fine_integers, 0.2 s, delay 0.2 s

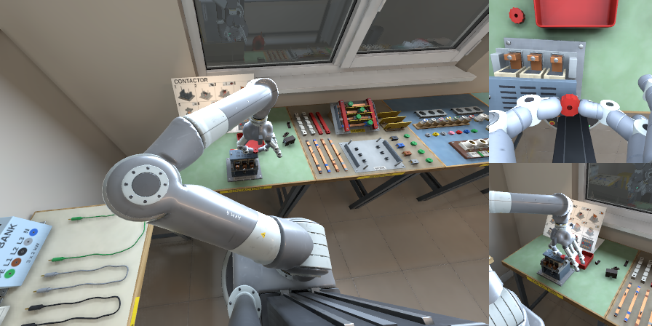R 456 75 133, 0 -1 -100, 5 -100 1, 18, tips 0 -23 158, 30 96 176, 0 19 159, -30 101 174. Base. Head -3 56. Camera 11 153 702, 56 -3 -83, -6 -100 0
45608,7545,13338,31334,814,52,1825,0,-2279,15754,3034,9570,17570,0,1876,15941,-3034,10070,17384,0,0,0,-598,9739

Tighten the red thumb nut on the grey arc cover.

45737,7518,13318,28738,-12561,-120,295,0,-1579,15454,3034,9489,17600,0,889,15543,-3034,9495,17652,2,1,3,-596,9734
